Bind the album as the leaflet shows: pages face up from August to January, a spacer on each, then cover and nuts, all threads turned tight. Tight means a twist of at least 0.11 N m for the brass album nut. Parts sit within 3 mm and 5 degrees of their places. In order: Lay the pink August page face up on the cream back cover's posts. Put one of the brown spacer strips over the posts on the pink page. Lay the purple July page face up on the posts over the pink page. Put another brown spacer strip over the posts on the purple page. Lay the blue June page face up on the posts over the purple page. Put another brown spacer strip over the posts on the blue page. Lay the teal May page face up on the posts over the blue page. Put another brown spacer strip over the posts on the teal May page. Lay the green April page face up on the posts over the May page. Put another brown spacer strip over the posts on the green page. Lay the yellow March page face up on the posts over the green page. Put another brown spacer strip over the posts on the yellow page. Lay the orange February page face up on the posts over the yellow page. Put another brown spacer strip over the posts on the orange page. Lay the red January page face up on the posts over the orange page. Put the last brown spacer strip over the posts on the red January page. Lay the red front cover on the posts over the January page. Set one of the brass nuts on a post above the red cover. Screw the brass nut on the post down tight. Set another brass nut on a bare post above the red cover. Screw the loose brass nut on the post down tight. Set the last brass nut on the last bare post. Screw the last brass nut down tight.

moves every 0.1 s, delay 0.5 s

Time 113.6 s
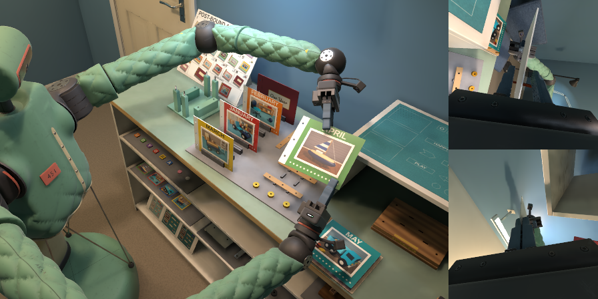C543 R576680416551443565540582541001e442686313 L574665447487550414460418459031e485655576

R507518475492503505500 L498524522515504496500e502491491
R510524465489504507500 L497535516518505495500
R513528460488505509500e495486495 L497538515519504495500
R513530459487506509500 L498538516519504495500
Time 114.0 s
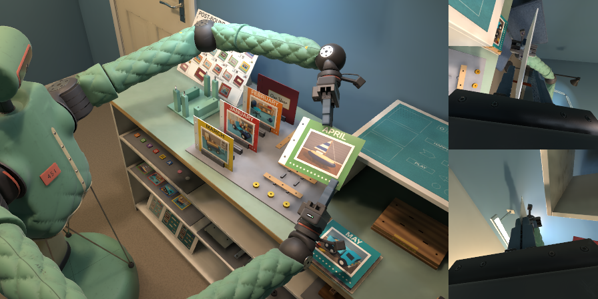C543 R576681415551444565540583540001e442686313 L575664452487551415459419457031e484655577

R513530459486506509500 L498538517519504495500
R513531459486505509500 L498536517518504495500
R513531458486505509500 L497537517519505495500e506495485
R512529459487505509500 L497537517519505495500e507494483
